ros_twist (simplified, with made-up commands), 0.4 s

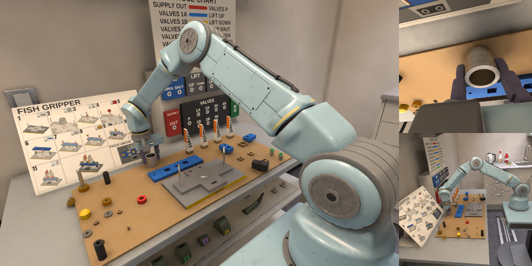R 655 117 37, -1 -1 -100, 0 -100 1, 42. Base. Camera -29 343 410, 76 -53 -37, -59 -80 -6

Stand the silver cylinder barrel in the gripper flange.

twist: {linear: {x: -0.076, y: -0.032, z: 0.062}, angular: {x: 0.00, y: 0.00, z: 0.00}}
gripper: {position: 0.037}
cmd_vel: {linear: {x: 0.000, y: 0.000}, angular: {z: 0.000}}
